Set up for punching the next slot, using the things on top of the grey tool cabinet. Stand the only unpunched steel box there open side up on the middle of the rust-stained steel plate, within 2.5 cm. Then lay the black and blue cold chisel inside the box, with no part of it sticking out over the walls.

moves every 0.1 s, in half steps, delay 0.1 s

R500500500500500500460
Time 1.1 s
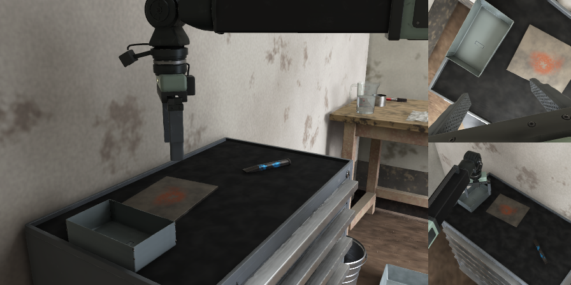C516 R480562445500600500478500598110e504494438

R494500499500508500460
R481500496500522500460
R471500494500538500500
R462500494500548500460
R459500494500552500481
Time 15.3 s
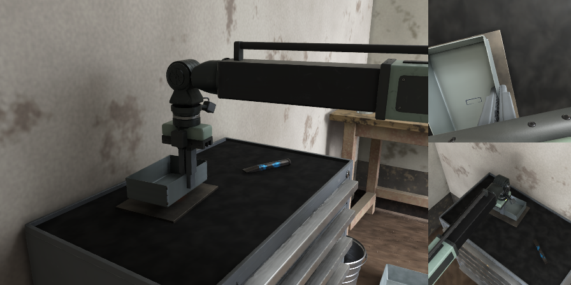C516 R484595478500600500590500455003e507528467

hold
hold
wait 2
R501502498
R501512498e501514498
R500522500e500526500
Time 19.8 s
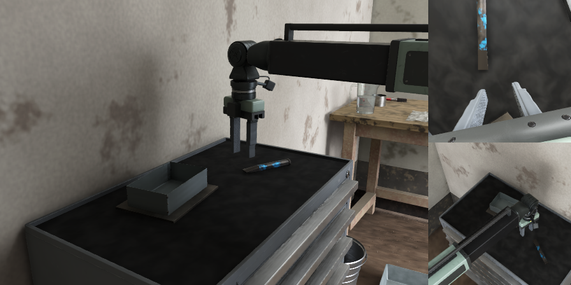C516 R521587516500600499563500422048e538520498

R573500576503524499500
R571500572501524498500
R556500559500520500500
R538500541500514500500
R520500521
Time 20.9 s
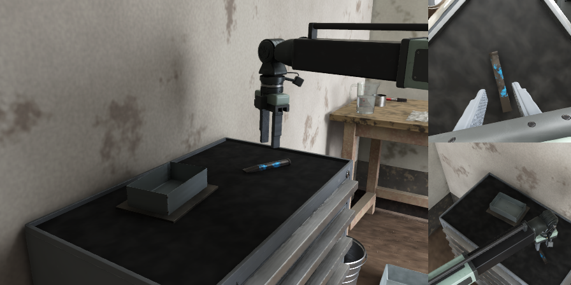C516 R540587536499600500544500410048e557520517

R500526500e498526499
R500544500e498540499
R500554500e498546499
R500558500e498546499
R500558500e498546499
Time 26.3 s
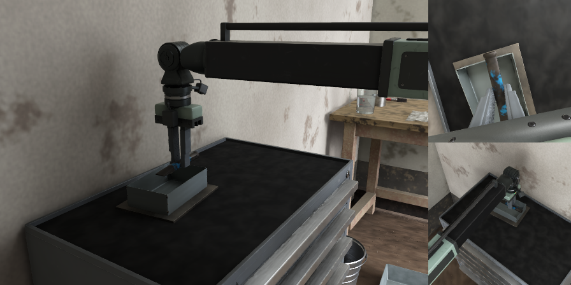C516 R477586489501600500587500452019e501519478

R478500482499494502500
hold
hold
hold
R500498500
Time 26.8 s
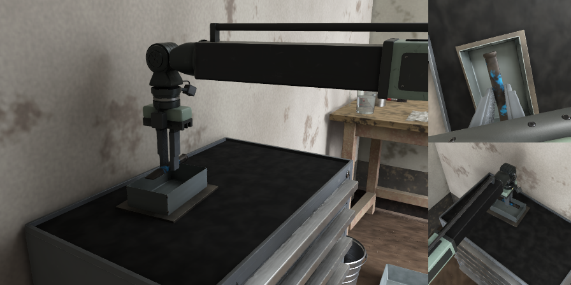C516 R472586486500600500589500455019e495519474

R500500500
R500508500e498512499
R500526500e500526500
R500542500e500540500
R500554500e500546500
R503556499e500546500
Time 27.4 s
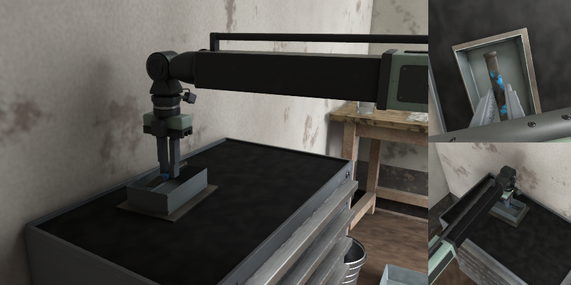C516 R472593486500600500589500455019e495524474

R503554499e500546500
R500546500e500546500
R500530500e497532501
R500510500
hold
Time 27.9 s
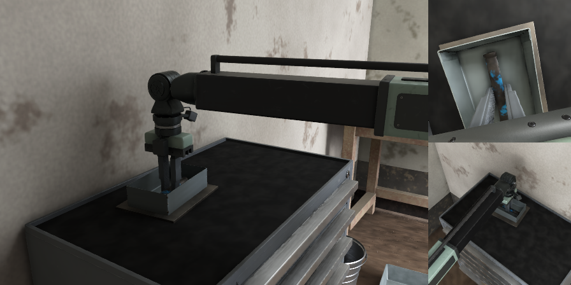C516 R473603486500600500589500455019e495536474

hold
hold
R500500500500500500518
hold
hold
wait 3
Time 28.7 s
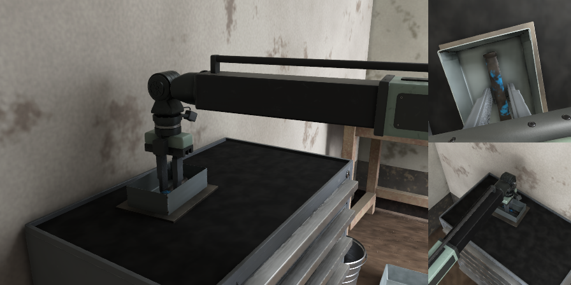C516 R472603486500600500589500455037e495536474

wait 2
R500498500
R500490500e498490499
R500476500e498476499
R500460500e500464500
R500448500e500456500
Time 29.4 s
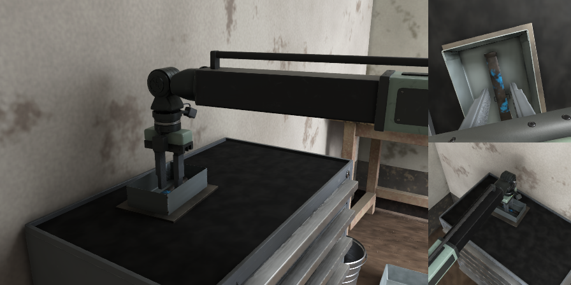C516 R472600486500600500589500455037e495534474

R500440500e500454500
R500440500e500454500
R500440500e500454500
R500442500e500456500
R500442500e500456500
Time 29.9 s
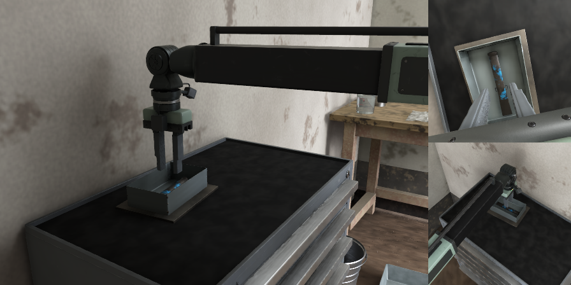C516 R472587486500600500589500455037e495521474

R500442500e500456500
R502450501e500456500
R502466501e500466500
R500484500
hold
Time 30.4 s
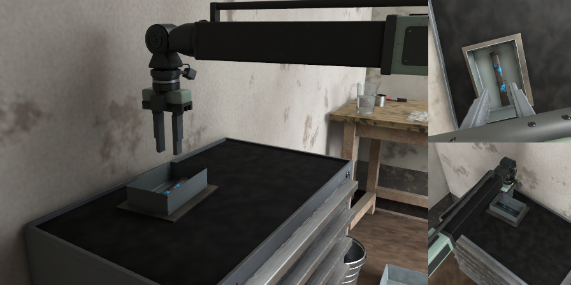C516 R473576486500600500589500455037e495509475

hold
hold
hold
hold
hold
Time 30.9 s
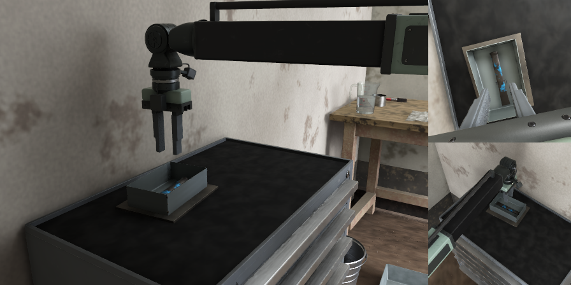C516 R472576486500600500589500455037e495509474

hold
hold
hold
hold
hold
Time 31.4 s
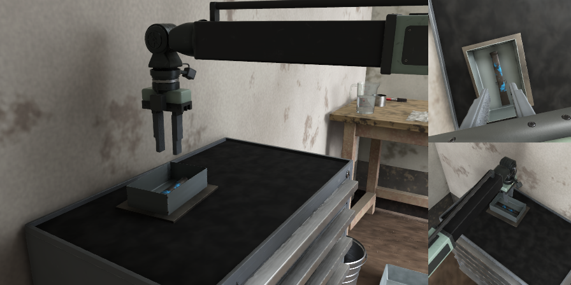C516 R472576486500600500589500455037e495509474

done
